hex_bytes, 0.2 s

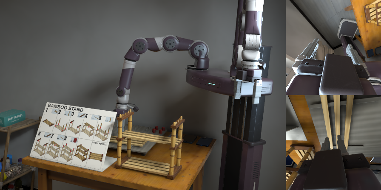R -101 589 1931, -2 100 -8, 21 8 97, 27. L 431 269 1395, 0 100 -1, -45 1 89, 94. Base. Camera 695, 1 19 98, 100 -5 0

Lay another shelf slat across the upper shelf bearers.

81D8A08DA80D80190AB6C7FF8047FF800800800000800800800
